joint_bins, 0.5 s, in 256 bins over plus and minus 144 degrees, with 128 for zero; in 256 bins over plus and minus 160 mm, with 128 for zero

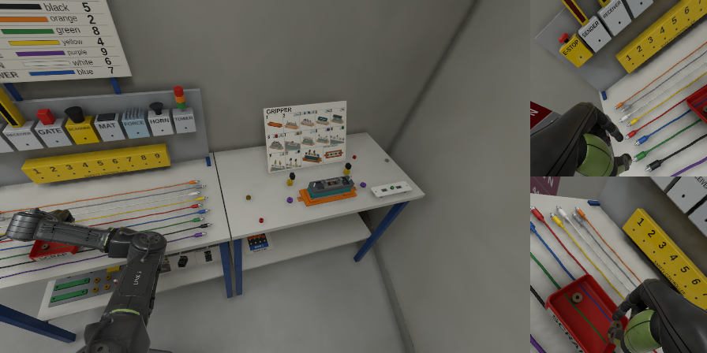R joints 64 8 -67 90 32 -87 54, 527 61 57, 0 -2 -100, 97 25 -1, 3, tips 14 34 124, 16 59 126, 7 44 67, -10 42 60, -21 41 54. L joints 93 71 -81 114 70 -74 46, 490 314 180, 0 0 -100, -100 0 0, 9, tips 15 -30 125, 15 -65 126, 7 -43 74, -10 -40 66, -21 -39 59. Torso joints 352. Base. Camera -40 -428 815, 65 -24 -72, -29 -96 7

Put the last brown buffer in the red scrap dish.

126 128 126 126 125 131 128 0 128 126 129 127 130 129 128 128 128 128 128 128 128 128 128 128 128 128 128 128 128 128 24 128 128 128 128 128 128 128 128 128 128 128 128 128 128 128 128 128 128 128
